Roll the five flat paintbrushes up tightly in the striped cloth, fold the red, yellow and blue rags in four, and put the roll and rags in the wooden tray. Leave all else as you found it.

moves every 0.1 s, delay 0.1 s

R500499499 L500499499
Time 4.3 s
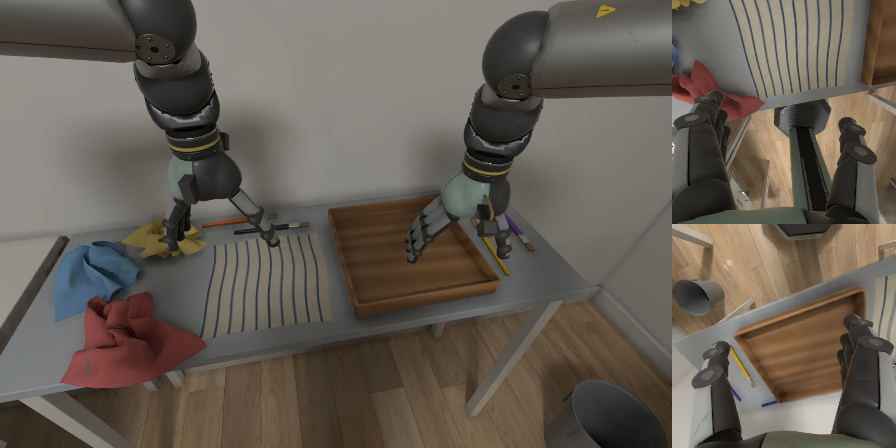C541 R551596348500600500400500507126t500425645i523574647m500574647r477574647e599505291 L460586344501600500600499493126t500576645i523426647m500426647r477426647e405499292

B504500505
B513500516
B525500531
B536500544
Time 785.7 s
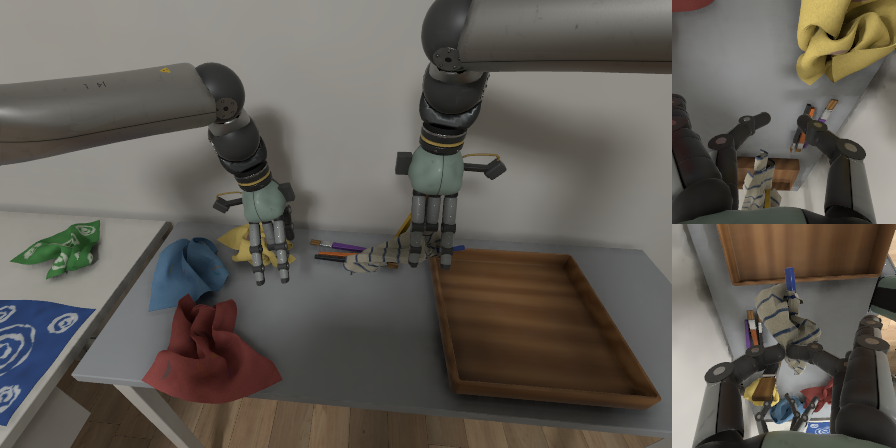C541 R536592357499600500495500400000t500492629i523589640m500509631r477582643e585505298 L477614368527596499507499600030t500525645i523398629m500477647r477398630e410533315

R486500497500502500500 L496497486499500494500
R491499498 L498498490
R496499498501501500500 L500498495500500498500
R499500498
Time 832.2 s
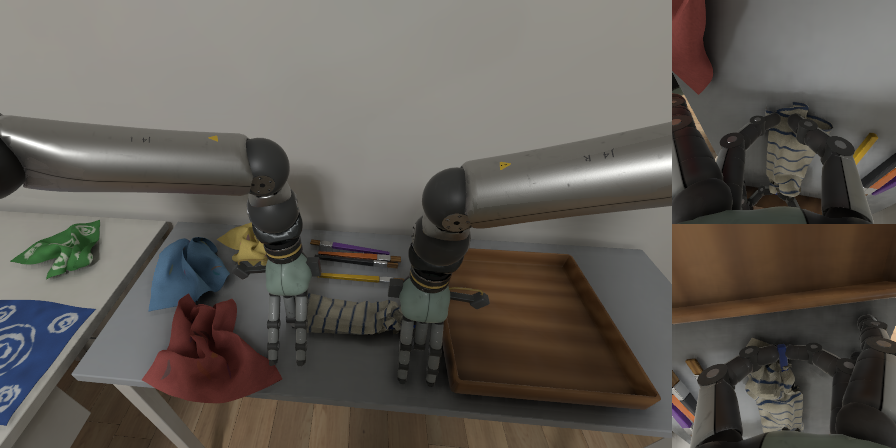C541 R537635333500600500489500401005t500486629i523585642m500508630r477588641e596525304 L486633340513598486509512599007t500513645i523398629m500489647r477398630e415537318

R506488498
R507488498
R507489498
R508489497
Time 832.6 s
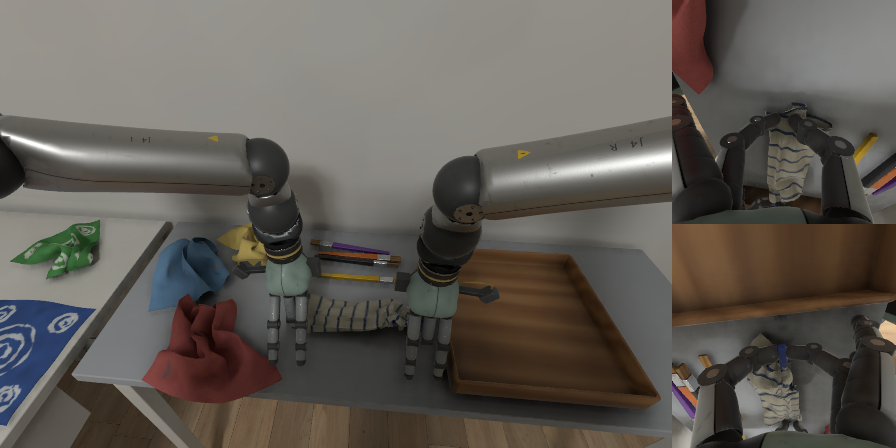C541 R540631333500600500489500401005t500486629i523580644m500508630r477587641e599522302 L486633340513598486510512599007t500513645i523398629m500489647r477398630e415537318

R508490497i500499500
R509490498
R510492498r500503498
R511494497i500501500
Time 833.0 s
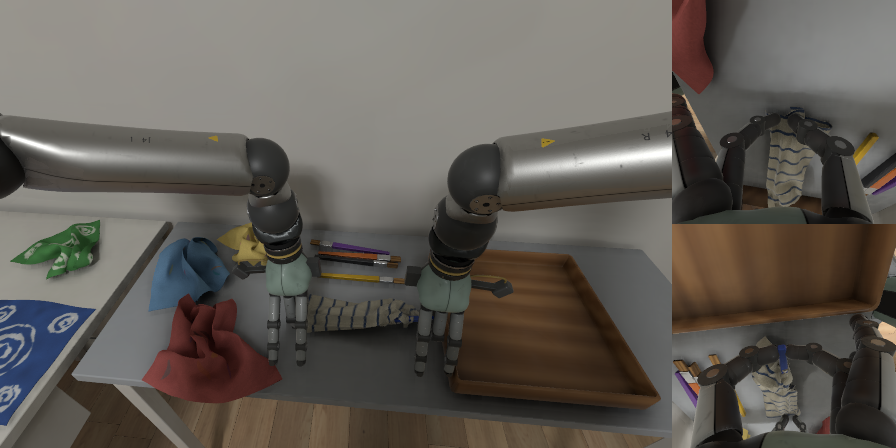C541 R543626332500600500489500401005t500486629i523579645m500508630r477587641e602520299 L486633340513598486510512599007t500513645i523398629m500489647r477398630e415537318

R512495497
R512495497 Lt500502501
R512495497 Lt500501500
R511495497e507496493
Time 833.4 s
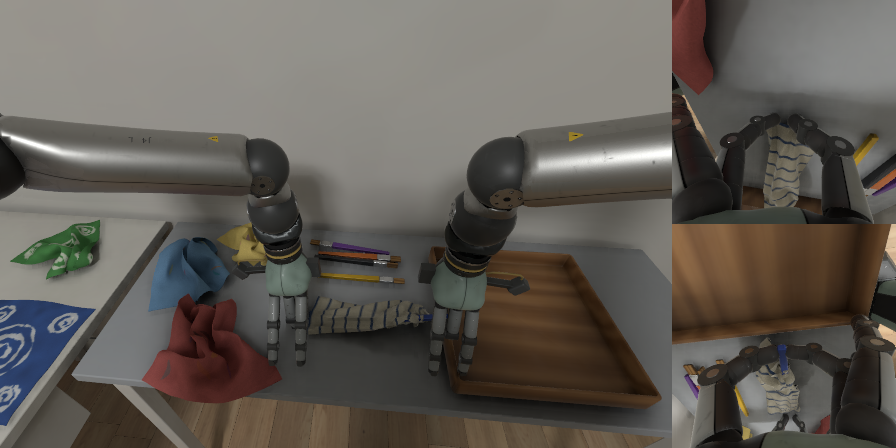C541 R548624332500600500489500401005t500486629i523580644m500508630r477588640e606519296 L486633340513598486509512599007t500514645i523398629m500489647r477398630e414537318

R510496497 L500500499
R509496498
R506497498i500501499
R503498499 L500500499
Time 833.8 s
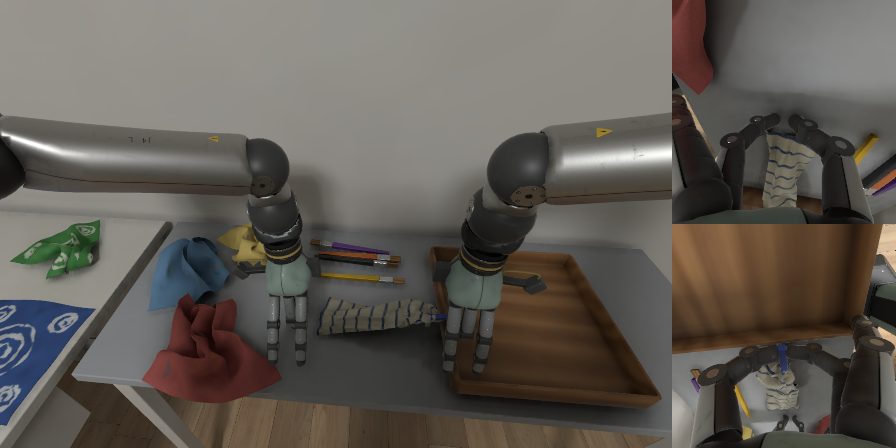C541 R553622331500600500489500401005t500486629i523580645m500508630r477588640e610518293 L486633340513598486509512599007t500514645i523398629m500489647r477398630e414537318

R502499499
L500501499t500501501
hold
L500500499
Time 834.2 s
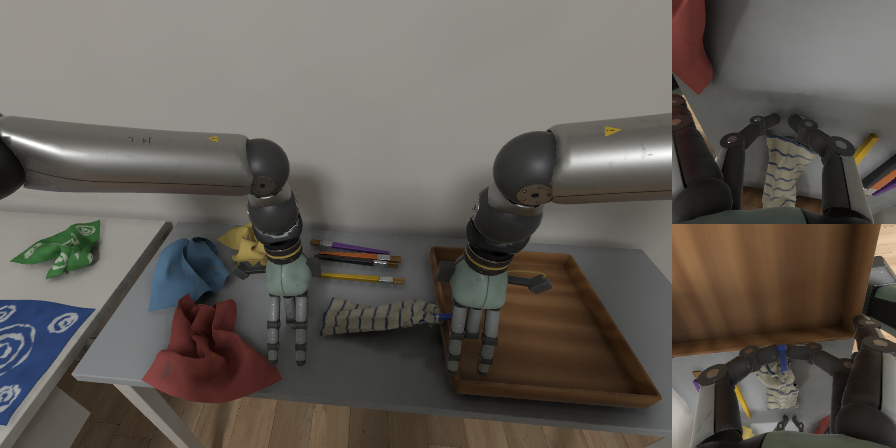C541 R554622331500600500489500401005t500486629i523581644m500508630r477588640e610518292 L486633340513598487509512599007t500513645i523398629m500489647r477398630e415538318

R499499499
R498497500 L500499499
R496493500 L499497499
R493488501 L498494499
R490483502 L497490499
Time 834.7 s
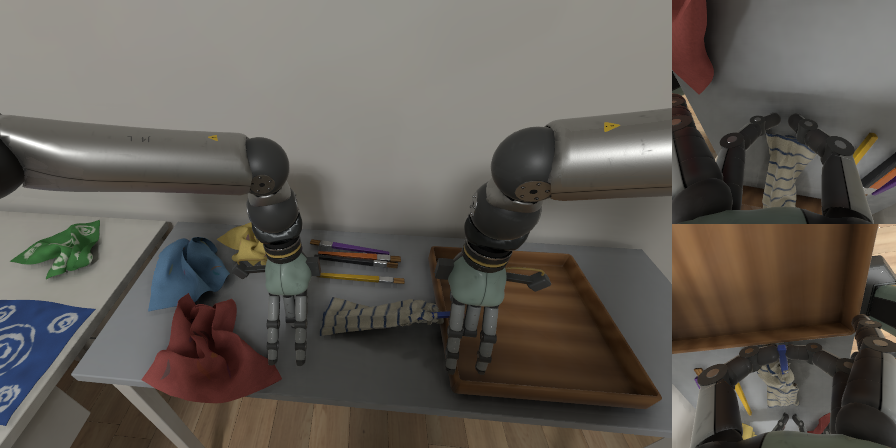C541 R553620331500600500489500401005t500486629i523581644m500508630r477588640e610517292 L486632340513598486509513599008t500514645i523398629m500489647r477398630e414537318

R487478503 L496488499t500499500
R486476503 L496487499
R486475503 L495487500
R485475504 L493487500
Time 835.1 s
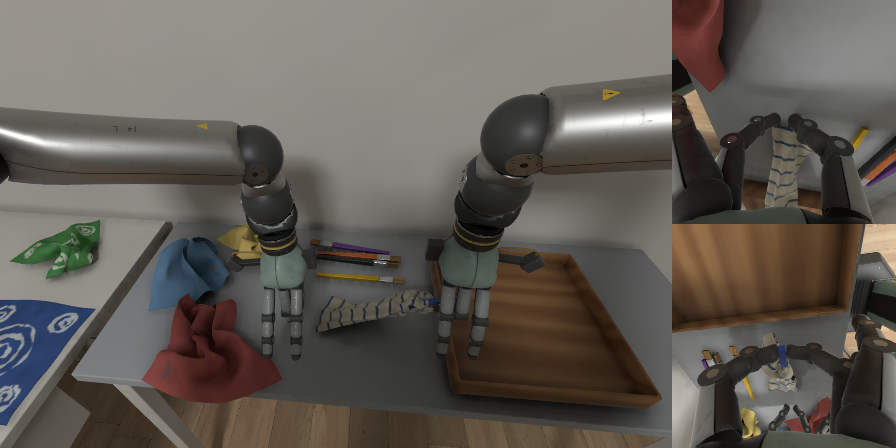C541 R547611333500600500489500401005t500486629i523581644m500508630r477588640e606513292 L484627340513598486509512599007t500514645i523398629m500489647r477398630e413535317

R484476503500500502500e488488499 L491489500501500497500
R484477504500500503500 L490490501501500495500
R483478503500499503500 L489491500501500494500
R482478504501499504500 L489492500501499493500
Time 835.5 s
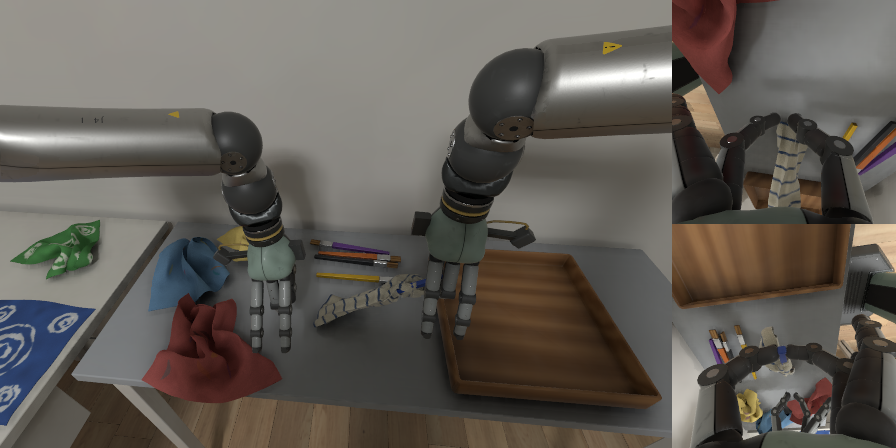C541 R540601335497600500489500401005t500486629i523581644m500508630r477588640e602507291 L481623341517598488510511599007t500513645i523398629m500489647r477398630e407534314

R482478504501499505500 L488492501501499493500
R482478504500499505500 L488492501501499493500
R482478504500499504500 L489493501502499493500
R482479504501499504500 L488493501502500494500
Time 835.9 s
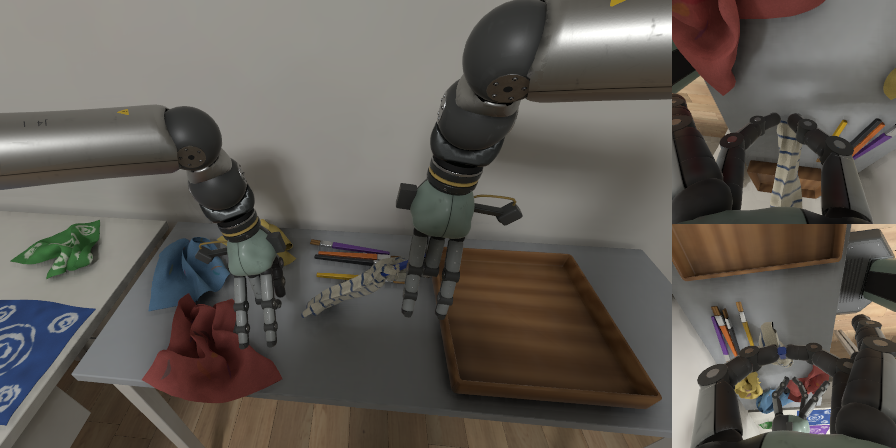C541 R532592337491600500491499400005t500486629i523581644m500508630r477588640e599505291 L476620342528596490509508599007t500513645i523398629m500489647r477398630e397535308

R483479504501499504500 L488493501501500494500
R483478504501499505500 L489493501501499493500
R484477503501499506500 L488493501501499493500
R486476502501500508500e502496496 L488493501501499494500
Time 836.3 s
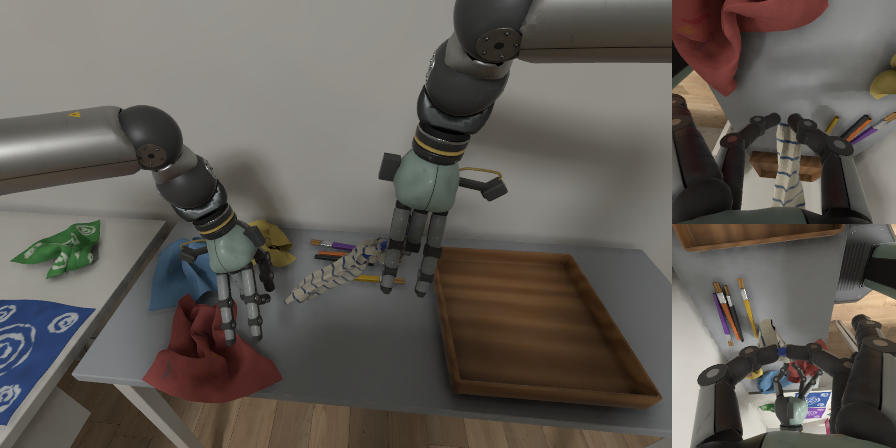C541 R524582339484599501492500400005t500486629i523581644m500508630r477588640e596502290 L470617342537593492509505599007t500513645i523398629m500489647r477398630e388537302

R489475501501500511500 L489492501502500494500
R491474500501500514500 L489492501502500494500
R494477499501500514500 L490494501501499494500
R496480500501500512500 L492495501501499495500
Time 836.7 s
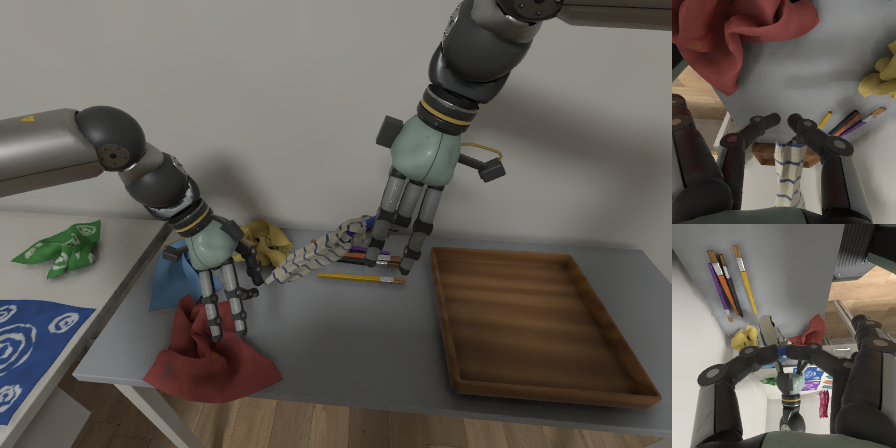C541 R519572340468595502492500400005t500486629i523581644m500508630r477588640e601503288 L465614344545589495509501600007t500513645i523398629m500489647r477398630e381540295

R496486500501500508500 L495496500500500496500
R498491499501500505500 L497497500500500498500
R499495499
R500498499500500501500 L500499499
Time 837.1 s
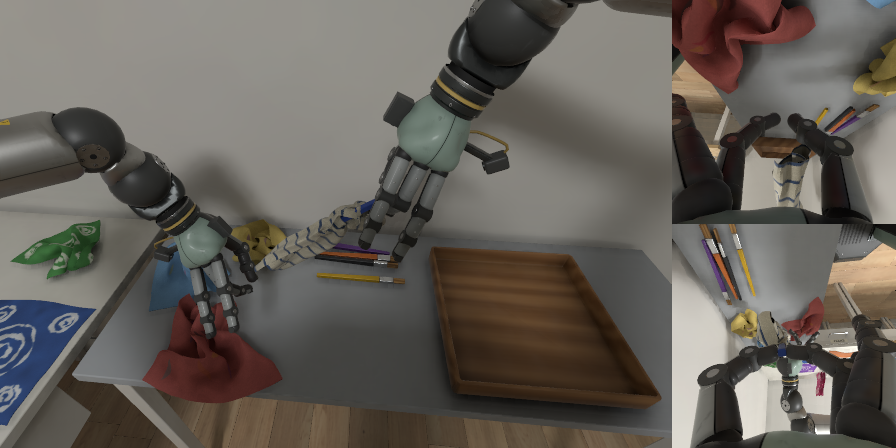C541 R517566340458591503492500400005t500486629i523581644m500508630r477588640e607505286 L463613344550587496508500600007t500513645i523398629m500489647r477398630e378541291

hold
hold
hold
hold
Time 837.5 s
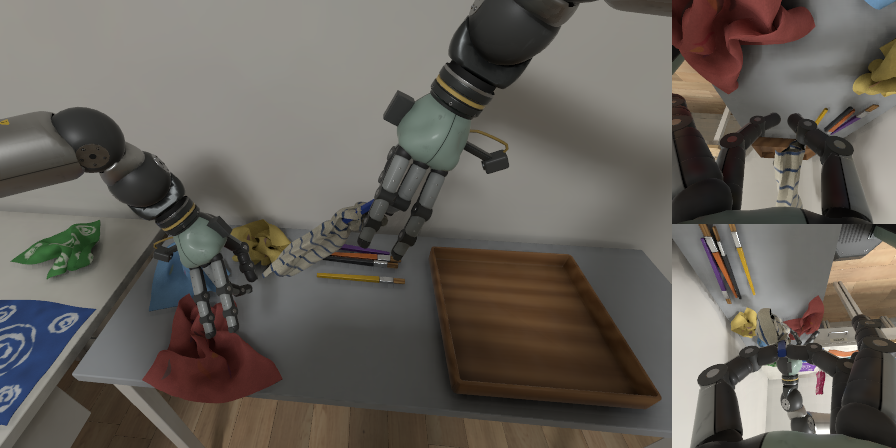C541 R517566340458591503492500400005t500486629i523581644m500508630r477588640e607506286 L463613344550587496508500600007t500513645i523398629m500489647r477398630e377541291

hold
R502499498
hold
hold
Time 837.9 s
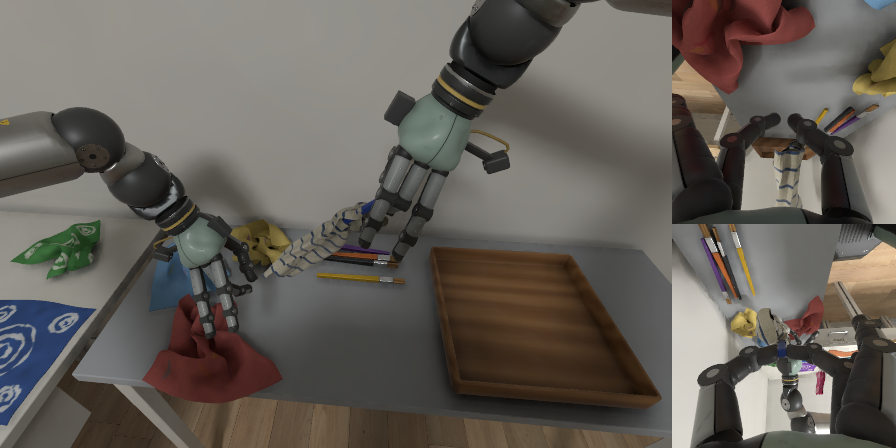C541 R517566340458591503492500400005t500486629i523581644m500508630r477588640e607506286 L463613344550587496508500600007t500513645i523398629m500489647r477398630e377541291

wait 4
L500498499500500499500t500503500m500497500
L500496499t500506500m500494500
L500493499500500498500t500509500m500491500
L500491499500500498500t500511500m500489500
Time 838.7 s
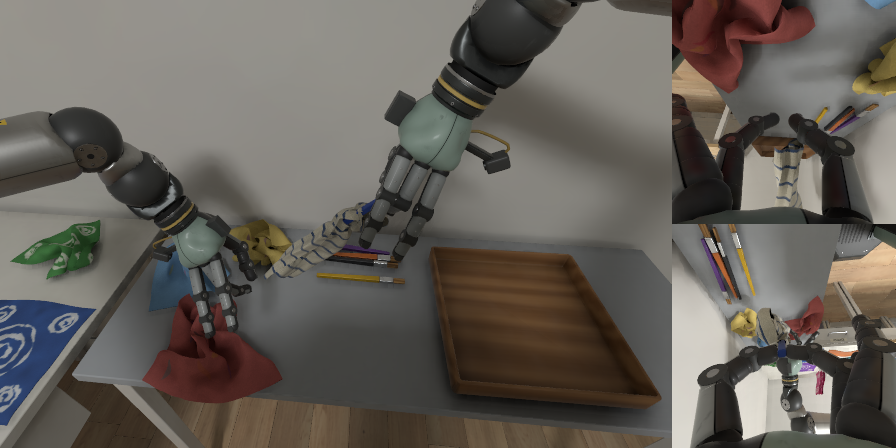C541 R517566340458591503492500400005t500486629i523581644m500508630r477588640e607506286 L463612344550586496508500600011t500515645i523398629m500486647r477398630e377542291

L499489500500500497500t500512500m500488500
L499487501500500496500t500513500m500488500
L499487500500500496500t500513499m500488500e498497496
L500487500500500497500t500513499m500488500e497495496
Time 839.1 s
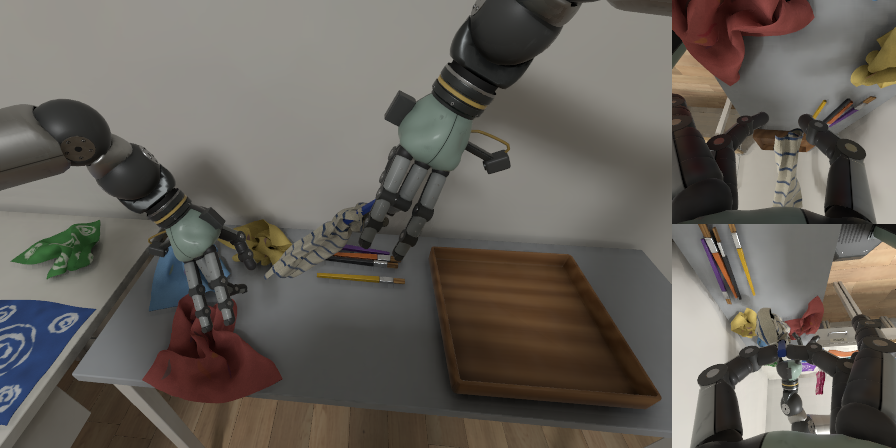C541 R517566340458591503492500400005t500486629i523581644m500508630r477588640e607506286 L462608344554584495508500600037t500528646i523398629m500473647r477398630e376542289

L503487500500500496500m500491500
L505488501500500496500t500506500
L506489500500500496500
L507489500500500497500t500502500
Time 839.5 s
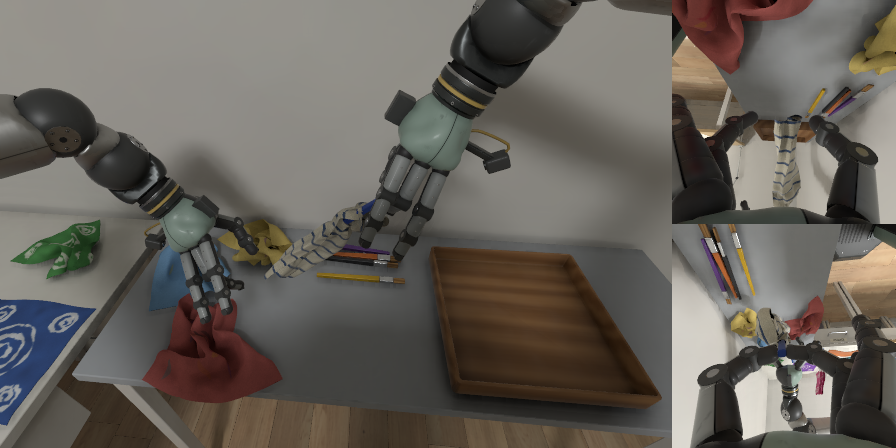C541 R517566340458591503492500400005t500486629i523581644m500508630r477588640e607506286 L463603345559581495508500600060t500540645i523398629m500461647r477398630e375540287

L508489500499500497500
L508489500499500496500
L508489500500500496500
L507490500500500497500
